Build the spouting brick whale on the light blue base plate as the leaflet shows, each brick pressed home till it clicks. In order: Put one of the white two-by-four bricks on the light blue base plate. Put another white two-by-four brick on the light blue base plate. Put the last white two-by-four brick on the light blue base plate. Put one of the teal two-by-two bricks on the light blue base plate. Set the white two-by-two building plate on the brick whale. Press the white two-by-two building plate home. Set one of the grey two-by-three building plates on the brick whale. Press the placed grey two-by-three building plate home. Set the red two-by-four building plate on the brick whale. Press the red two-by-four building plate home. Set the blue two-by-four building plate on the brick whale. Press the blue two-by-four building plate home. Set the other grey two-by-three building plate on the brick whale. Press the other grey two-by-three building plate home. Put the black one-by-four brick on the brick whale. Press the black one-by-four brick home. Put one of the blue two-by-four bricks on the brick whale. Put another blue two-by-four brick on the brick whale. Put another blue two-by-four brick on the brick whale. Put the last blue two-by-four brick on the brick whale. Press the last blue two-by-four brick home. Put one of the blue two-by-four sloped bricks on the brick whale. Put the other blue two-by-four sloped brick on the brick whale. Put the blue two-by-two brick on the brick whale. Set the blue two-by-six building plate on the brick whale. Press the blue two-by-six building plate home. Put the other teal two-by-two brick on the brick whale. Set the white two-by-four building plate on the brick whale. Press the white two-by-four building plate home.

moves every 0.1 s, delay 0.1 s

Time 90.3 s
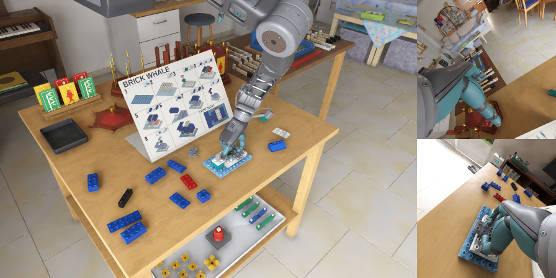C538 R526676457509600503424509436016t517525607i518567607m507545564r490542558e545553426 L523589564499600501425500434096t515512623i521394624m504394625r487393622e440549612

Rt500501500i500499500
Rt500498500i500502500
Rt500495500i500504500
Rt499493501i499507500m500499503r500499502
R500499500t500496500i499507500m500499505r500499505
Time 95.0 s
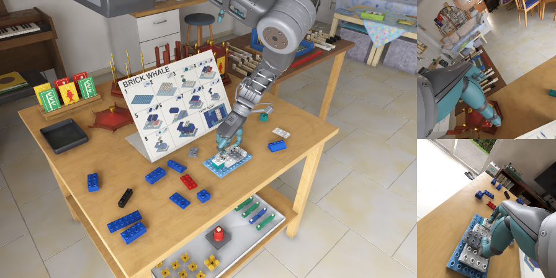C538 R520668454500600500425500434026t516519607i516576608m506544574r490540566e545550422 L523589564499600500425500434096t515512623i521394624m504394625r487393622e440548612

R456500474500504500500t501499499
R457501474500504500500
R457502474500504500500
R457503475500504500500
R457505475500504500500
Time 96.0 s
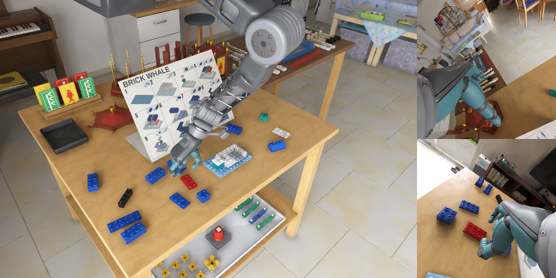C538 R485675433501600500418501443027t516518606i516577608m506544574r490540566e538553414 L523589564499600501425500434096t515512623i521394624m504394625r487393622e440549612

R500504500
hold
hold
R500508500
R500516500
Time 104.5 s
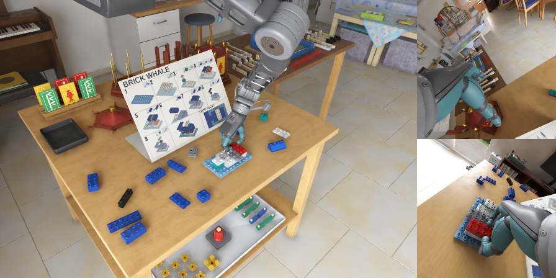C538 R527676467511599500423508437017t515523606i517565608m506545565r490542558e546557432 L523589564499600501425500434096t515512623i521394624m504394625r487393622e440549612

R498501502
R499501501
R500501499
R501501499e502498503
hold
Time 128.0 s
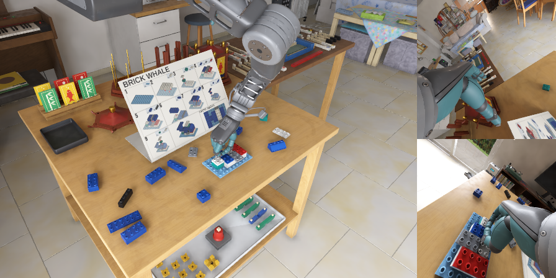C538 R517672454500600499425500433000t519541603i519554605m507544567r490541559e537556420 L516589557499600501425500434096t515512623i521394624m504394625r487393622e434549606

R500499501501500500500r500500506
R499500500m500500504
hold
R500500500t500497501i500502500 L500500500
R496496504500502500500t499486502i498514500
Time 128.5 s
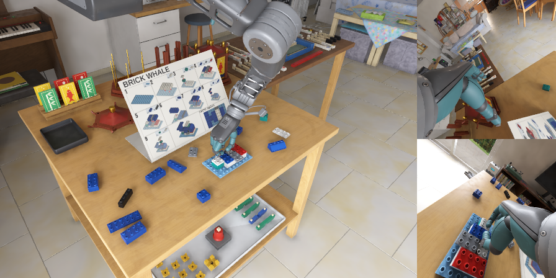C538 R517671454500600500425500433004t518534606i518561608m507544574r490541566e537554419 L516589557499600501425500434096t515512623i521394624m504394625r487393622e434548606

R489491508500506500500t498486501i498515499
R479491513500514500500t498489500
R470495518500522500500t498495499
R465499521500528500500
R464501523500529500500t500499499
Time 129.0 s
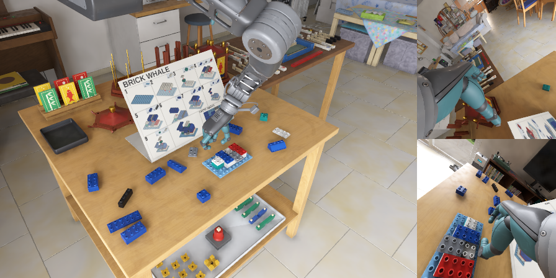C538 R508668460501600500413500451027t515518607i516576607m507544574r490541566e537554418 L516589557499600501425500434096t515512623i521394624m504394625r487393622e434548606

R464504522500530501500
R465507522500529501500
R470512518500527500500
R477518513501523500500
R487519507501515500500
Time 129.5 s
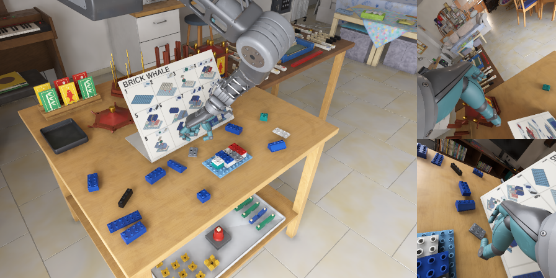C538 R492672470500600499400500498027t516518606i516576607m507544574r490541566e534558417 L516589557499600501425500434096t515512623i521394624m504394625r487393622e434548606

R495516504
R500509502
R500504500
R500501499500500500500
R500500499
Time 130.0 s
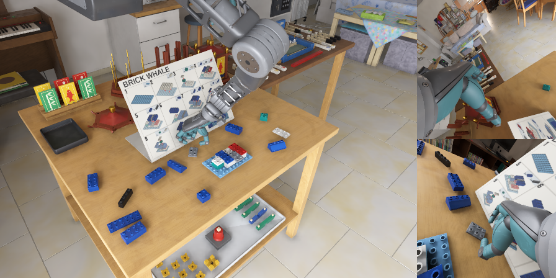C538 R489677472500600500400500508027t516518606i516576607m507544574r490541566e532562418 L516589557499600501425500434096t515512623i521394624m504394625r487393622e434548606

hold
hold
R501507501
R501514501500499500500
R500517501
R499513500
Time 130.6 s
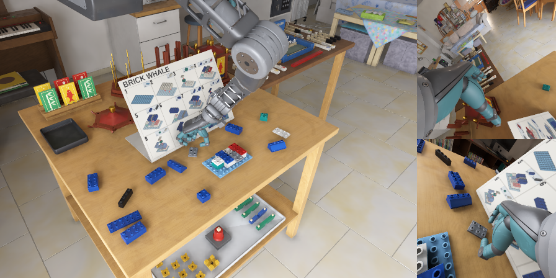C538 R490680472500600500400500507027t516518606i516576607m507544574r490541566e531564419 L516589557499600501425500434096t515512623i521394624m504394625r487393622e434548606

R500509499
R500505500
hold
R500501500
hold
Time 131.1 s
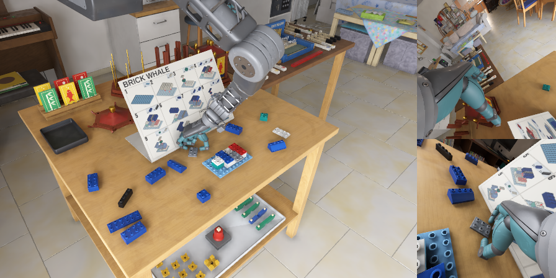C538 R490684472500600500400500507027t516518606i516576607m507544574r490541566e530567421 L516589557499600501425500434096t515512623i521394624m504394625r487393622e434548606

Rt501499500
Ri500500501
Rt501504500i500496501
hold
Ri500495500
Rt500503500i500495500
Ri500495500
Rt500500501i500495500
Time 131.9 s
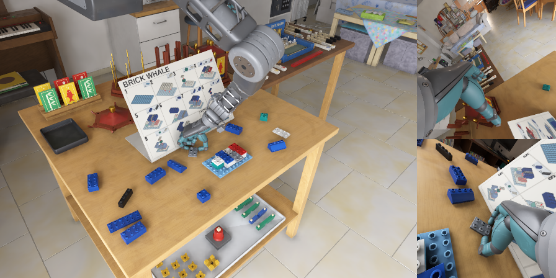C538 R490684472500600500400500507019t517522606i517570607m507544574r490541566e530567421 L516589557499600501425500434096t515512623i521394624m504394625r487393622e434548606

Rt500496500i501496500
Ri500498500
Rt500502500r500500499
Rt500506499i500498499m500500497r500500497
hold
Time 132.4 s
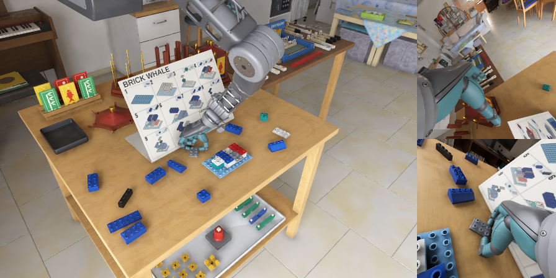C538 R490684472500600500400500507018t516522606i517566607m507544574r490541566e530567421 L516589557499600501425500434096t515512623i521394624m504394625r487393622e434548606

Rt501504499i501497499m500500497r500500497
R499499500i501496499m500500497r500500497
R500496500m500500497
R500491500i500496499m500500497r500500497e505493499
R501485500t499502499m500500497
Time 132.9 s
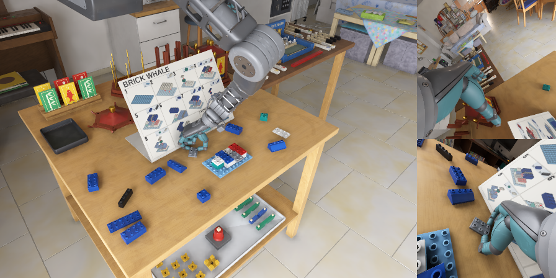C538 R490683472500600500400500507016t518525607i518567607m507544568r490541561e531566421 L516589557499600501425500434096t515512623i521394624m504394625r487393622e434548606

R501479500500498500500
R503474499500495500500i501495498m500501498r500501498
R508473499499490500500
R516475498498483499500
R523482497498478498500
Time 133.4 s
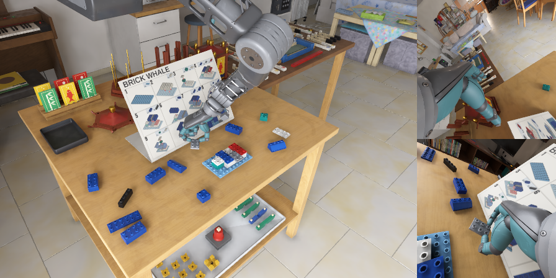C538 R492672471500600499400500497016t517525607i517567608m507545565r490542558e534560418 L516589557499600500425500434096t515512623i521394624m504394625r487393622e434548606

R527489496498476498500
R530496495498476498500
R531499495498476498500
R531501495499476497500
R530503495499476497500
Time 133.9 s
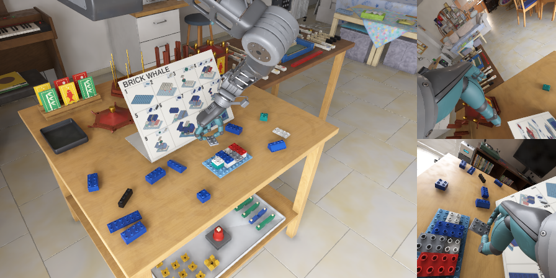C538 R506667469505600498410503457016t517525607i517567608m507545565r490542558e537557422 L516589557499600501425500434096t515512623i521394624m504394625r487393622e434548606

R526507495499479498500
R522512496499484498500
R514513498499490498500
R506510498499495499500
R501506500
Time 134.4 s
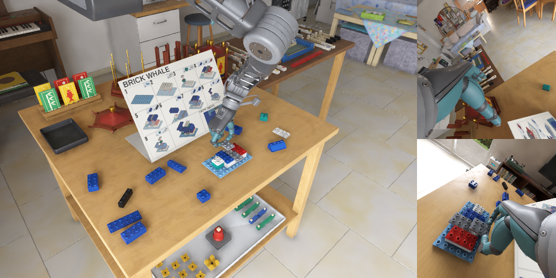C538 R517672467509600498425506434016t517525607i517567608m507545565r490542558e539559428 L516589557499600501425500434096t515512623i521394624m504394625r487393622e434548606

hold
R500500500
hold
hold
R499503500500501505500
R497505500499502509500
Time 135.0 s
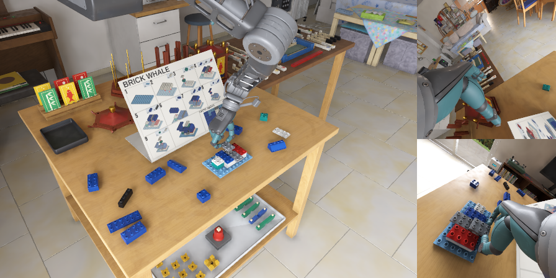C538 R517673467509600498426505433016t517525607i517567608m507545565r490542558e538560428 L516589557499600501425500434096t515512623i521394624m504394625r487393622e434548606

R497505500
R499503501
R501502501
R501502500500500500500
R501501501
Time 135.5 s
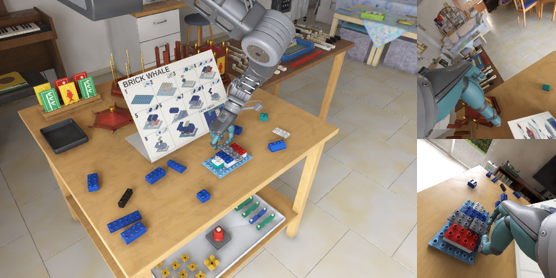C538 R516675467501600497425499434016t517525607i517567608m507545565r490542558e538561430 L516589557499600501425500434096t515512623i521394624m504394625r487393622e434548606

R501501501
R501501501503500497500
R500502499506500494500
R499501497505500494500
R500501497
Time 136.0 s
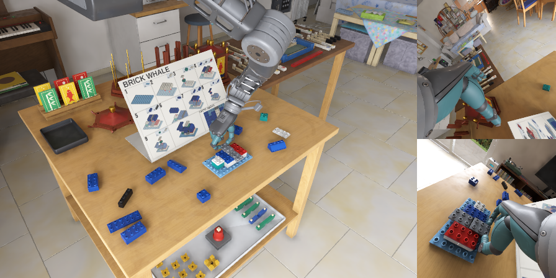C538 R517675467505600501425504434016t517525607i517567608m507545565r490542558e538561429 L516589558499600501425500434096t515512623i521394624m504394625r487393622e434548606

hold
R501501499
R501501498
hold
hold
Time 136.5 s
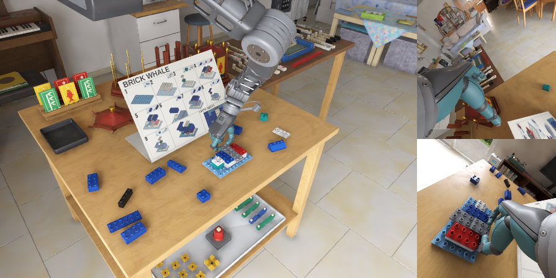C538 R517676467507600503425507435016t517525607i517567608m507545565r490542558e538560427 L516589557499600501425500434096t515512623i521394624m504394625r487393622e434548606

hold
Rt499501499i500498499
R500499500t500501500i500499500
Rt500498500i500502500
Rt500495500i500504500
Rt499493500i499507500m500499502r500499502
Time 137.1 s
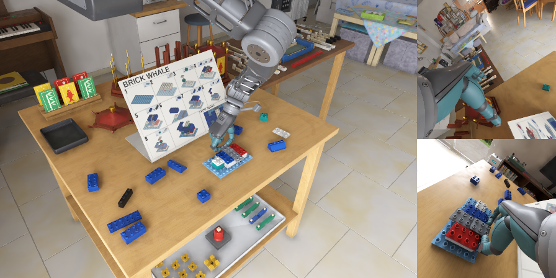C538 R517676466507600502425507435018t517524607i517568608m507545565r490542558e538560427 L516589557499600501425500434096t515512623i521394624m504394625r487393622e434548606

Rt499496500m500499505r500499505
R500498500m500500506r500499506
R500495500m500500506r500500505
R500492500r500500503
R500491501r500500502
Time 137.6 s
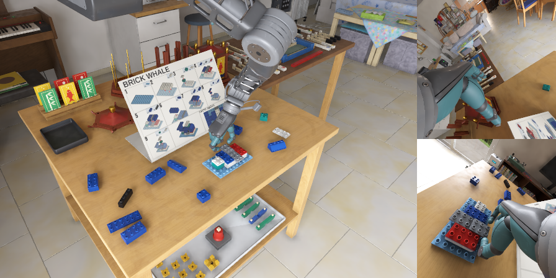C538 R517674466507600502425507435025t516519607i516575608m507544572r490540564e538560427 L516589557499600501425500434096t515512623i521394624m504394625r487393622e434548606

R500494501m500500501
Rr500500501
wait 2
R502500498500500501500t502512500i502488500
R504500496499500502500e502497502
R506500494499500503500i501489500
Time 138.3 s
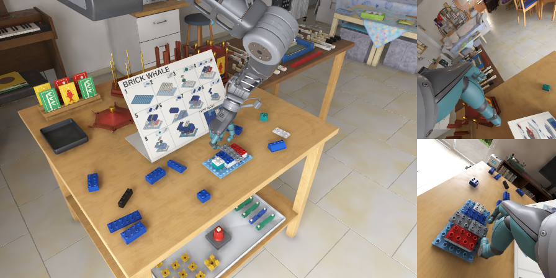C538 R517672467507600503425507435022t516521607i517572608m507544574r490540566e538558426 L516589557499600501425500434096t515512623i521394624m504394625r487393622e434548606

R506500495499499503500t500506499
R505501494499499503500
R505501495499499502500t499497498i501494497r500500499
R506500495499500502500t500497500i500499500r500500501
R505500495499500502500t501501499i501496499r500500499
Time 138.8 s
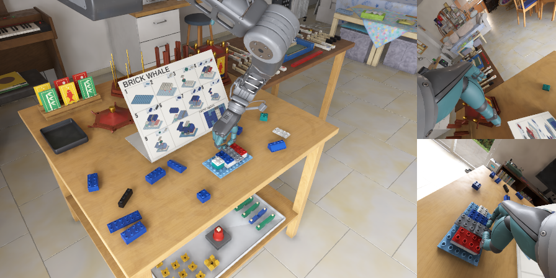C538 R520673464502600501425502434005t517532606i518560607m507544574r490540566e539557426 L516589557499600501425500434096t515512623i521394624m504394625r487393622e434548606

R503503497t501510496i501492496m500500497r500500498
R501506499500499501500t500501500i500500499m500500501r500499500
R499508500499499502500t499499502i499505502r500500501
R499509499498500502500
R499510499t500499501
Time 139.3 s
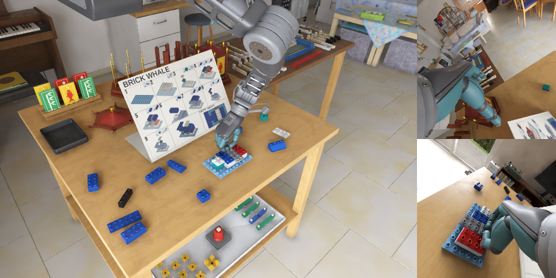C538 R521674462499600500426499433001t518534605i519557606m507544574r490540565e538558427 L516589557499600501425500434096t515512623i521394624m504394625r487393622e434548606

R498512498t500498502i499504502
R497511499500500501500i499504503
R497511499499500502500i499504505
R496511499498499503500t500499503i499503503m500500499
R496510499498499503500t501502502i500499502m500500498r500500498
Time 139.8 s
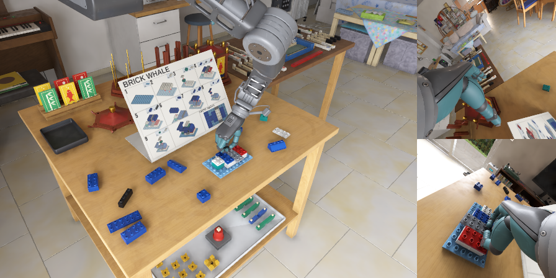C538 R521676463497600498425496434001t517535603i519559604m507544575r490540566e538560429 L517589557499600501425500434096t515512623i521394624m504394625r487393622e434548606

R497505499500500500500t501505500i501497500m500500497r500500497
R498498499502500497500i500496500m500500497r500500497
R498483499503500496500m500500497r500500497
R500469500503500497500t500501501i500498501m500500497r500500497
R502473500502500498500t499493503i499505503m499500502r500500504
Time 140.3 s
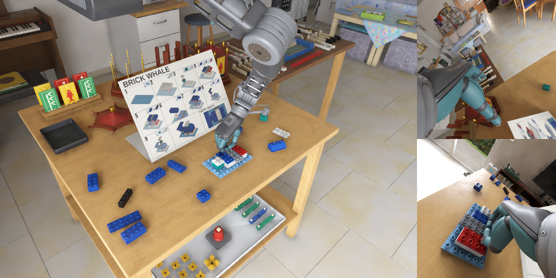C538 R521674462498600498425498433000t519540603i519556605m507544571r490540562e538558427 L516589557499600501425500434096t515512623i521394624m504394625r487393622e434549606

Rt499493503m499500502
Rm500500502
Rm500500502
R500500499
R500500500i500500501
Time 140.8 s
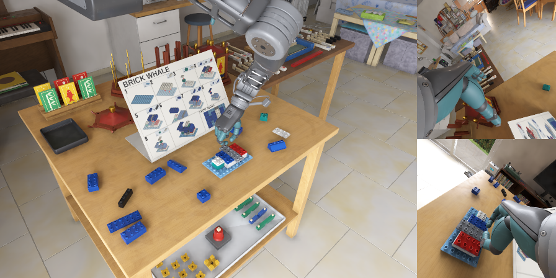C538 R521667463500600500425500433004t518533606i518561607m506544572r490540566e539554423 L516589557499600501425500434096t515512623i521394624m504394625r487393622e434548606

Rt500495506i499506508m500500507
Rt500482516i499521517m499505525
Rt500467518i502535516m498529545
Rt499466511i505535507m500552542
Rt498473501i506521499m501551524
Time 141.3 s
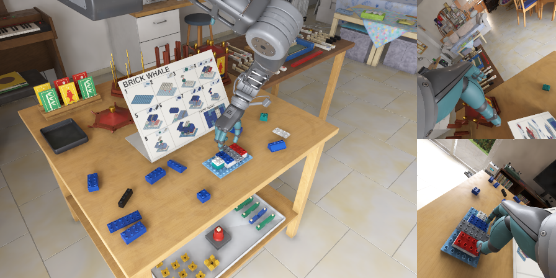C538 R521667463500600500425500433052t518508625i518591627m504559612r490540566e539554423 L516589557499600501425500434096t515512623i521394624m504394625r487393622e434548606

Ri504509498m502535506
Rt498494498m501517500
hold
hold
R494495499500503500500t500512501i500492501m500492500
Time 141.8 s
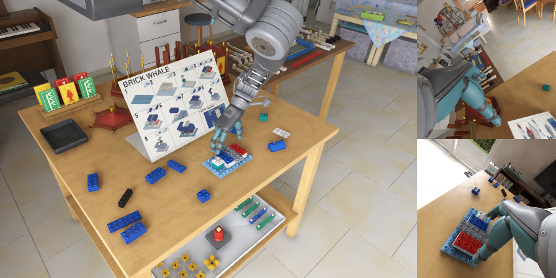C538 R521667463500600500425500433096t515489623i523606624m506606625r490540566e539554423 L516589557499600501425500434096t515512623i521394624m504394625r487393622e434548606

R488491498500507500500t500517501i500488501m500488500
R482492496500515500500t500515501i501487501m500488500
R479497496500523500500t500513500i501489500m500488500
R478500495500527500500t500514500i500489500m500488500
R478501495500528500500t500514500i500490500m500488500
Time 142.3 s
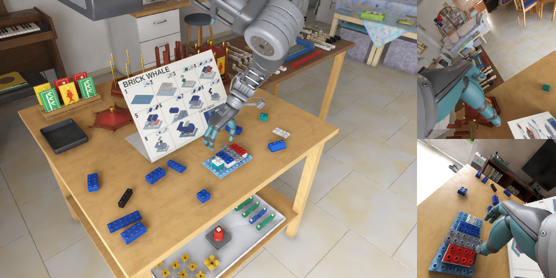C538 R514664461500600500412500453065t515509624i524588626m506590625r490540566e538552418 L516589557499600501425500434096t515512623i521394624m504394625r487393622e434548606

R478502496500528500500t500512500i500489500m500488500
R478503496500529500500i500488500m500488500
R478503496500529500500t500502500i500493500m500495500
R478502496501528500500t500502500i500494500m500495500
R478502496501525500500t500503499i500497499m500497499r500500499
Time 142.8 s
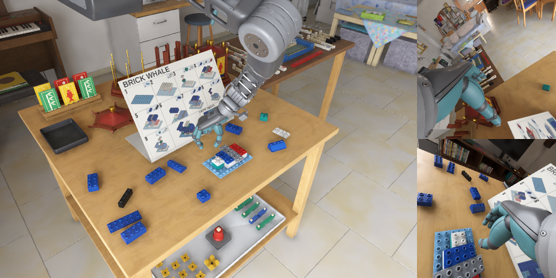C538 R503665459501600499400501500036t515522624i524573626m506574626r490540566e534549409 L516589557499600500425500434096t515512623i521394624m504394625r487393622e434548606

R478502496501521500500t501512497i499493498m500493498r500500497
R479502496500514500500t500504499i500497499m500498499r500500499
R481502496500507500500t501508498i499495499m500496499r500500498
R488501498t499493502i500503501m500502501r500500502
hold
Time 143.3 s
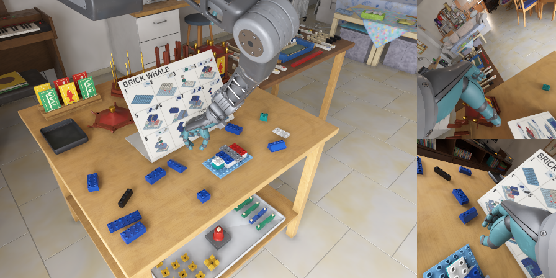C538 R492666457501600500404501527021t516531622i523566624m506568624r490540564e531547403 L516589557499600501425500434096t515512623i521394624m504394625r487393622e434548606

R500500500
hold
hold
B497500500
B489500500
B476500500
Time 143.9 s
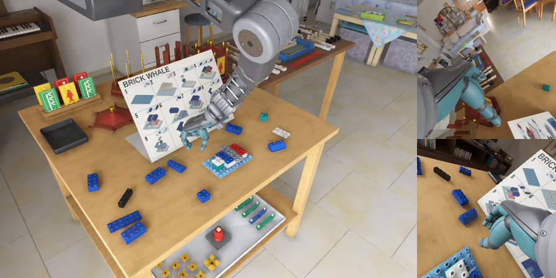C538 R492666457501600500404501526032t514523625i523570625m506570625r490540566e531547403 L516589557499600501425500434096t515512623i521394624m504394625r487393622e434548606

B462500500
B450500500
B441500500
B435500500
B431500500
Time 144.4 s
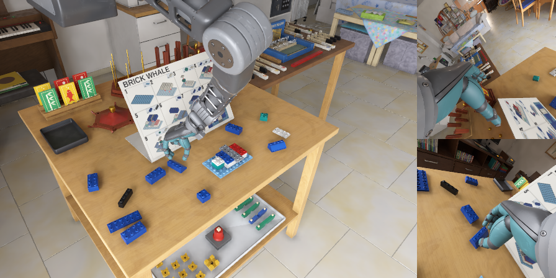C538 R475666442500600500404500526032t514523625i523570625m506570625r490540566e516547391 L499589543499600501425500434096t515512623i521394624m504394625r487393622e419548593

B430500500
B432500500
B436500499
B443499499
B453499500
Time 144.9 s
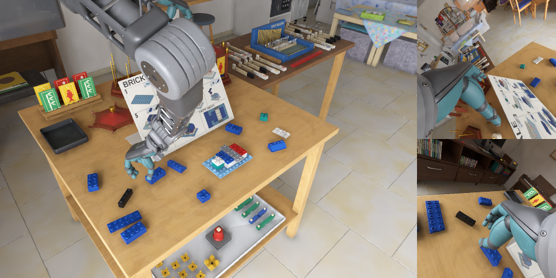C538 R449667420500600500404500527032t514523625i523570625m506571625r490540566e491547368 L474589520499600501425500434096t515512623i521394624m504394625r487393622e394548571

B464500500
B477501500
B490500500
hold
hold
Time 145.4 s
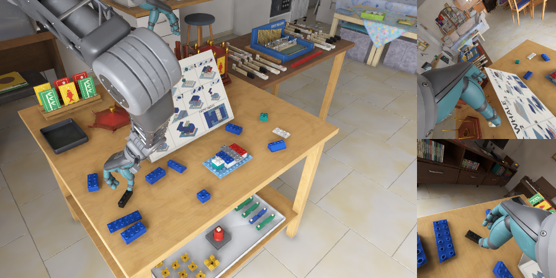C538 R439667411501600500404500527032t514523625i523570625m506571625r490540566e478547357 L463589511499600501425500434096t515512623i521394624m504394625r487393622e381548560

hold
hold
hold
hold
hold
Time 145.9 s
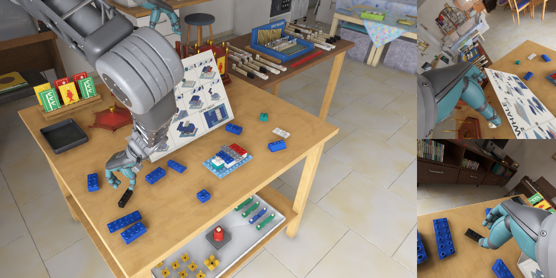C538 R440666411501600500404501527032t514523625i523570625m506571625r490540566e479547357 L464589511499600501425500434096t515512623i521394624m504394625r487393622e382548560

R499506500
R499511500
R498514500
R499511499
R500507500
hold
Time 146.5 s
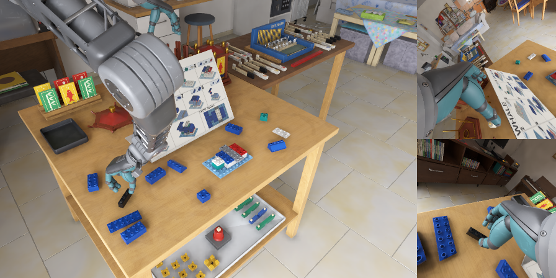C538 R439671411500600500404500526032t514523625i523570625m506571625r490540566e478550359 L464589511499600501425500434096t515512623i521394624m504394625r487393622e382548560

hold
R500500500500500501500
hold
hold
hold
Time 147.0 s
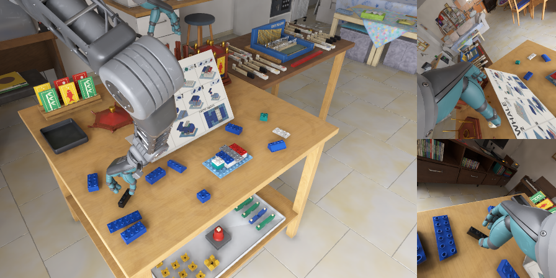C538 R439672411500600500404500527032t514523625i523570625m506571625r490540566e478551359 L464589511499600501425500434096t515512623i521394624m504394625r487393622e382548560

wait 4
R500508501t501505499i500499500m500499500
R500516501t501513497i500495499m500496499r500500498
R500517501t501506499i500499500m500499500r500500499
R500512500t501511498i500495499m500495499r500500498
R501506500t500498501i500500501m500499500r500500501
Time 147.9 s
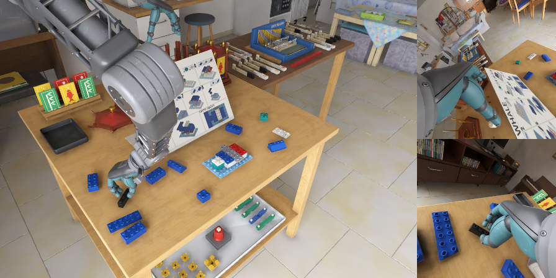C538 R439677411500600500404500526021t515532623i523567625m506568625r490541565e478555361 L464589511499600501425500434096t515512623i521394624m504394625r487393622e382548560

Rt500505499i500496499m500496499r500500499
Rt499491502i500502501m500501501r500500502
Rr500500501
hold
Rt500504500i500495500m500496500
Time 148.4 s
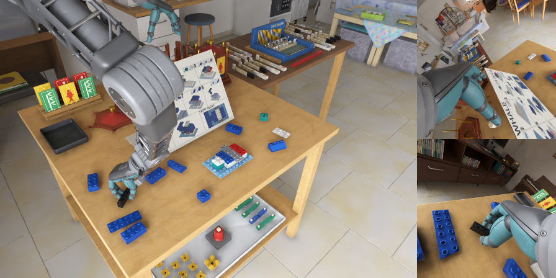C538 R440678411500600500404500526024t515528624i523567626m506567625r490540566e478556362 L464589511499600501425500434096t515512623i521394624m504394625r487393622e382548560

hold
Rt500506500i500494500m500495500
Rt500504500i500494500m500495500
Rt500504500i500494500m500495500
Rt500501499i500498499m500500499
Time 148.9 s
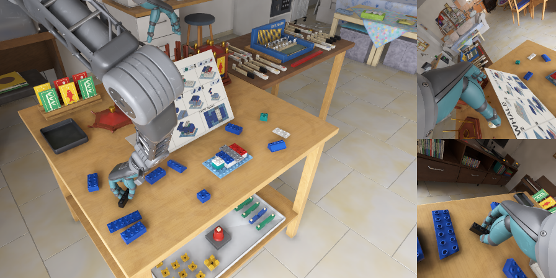C538 R440678411500600500404500526013t515532625i524560626m506561626r490540566e478556362 L464589511499600501425500434096t515512623i521394624m504394625r487393622e382548560

Rt501505498i500498499m500499499r500500499
Rr500500497
R500498500t501506499i500497499m500498500
R500494500r500500497
R500488500
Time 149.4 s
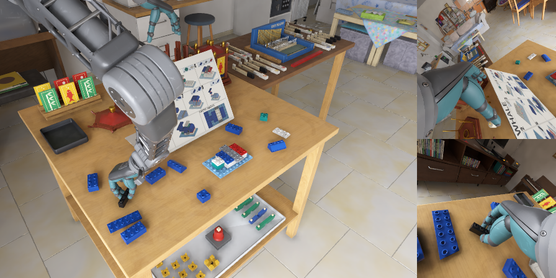C538 R440677411500600500404500526012t515533624i524560626m506561625r490540563e478555362 L464589511499600501425500434096t515512623i521394624m504394625r487393622e382548560

R500481499
R506477503500502500500
R518478509500506500500i499497499m500497499r500501499
R529484516500513500500
R536491520500521500500
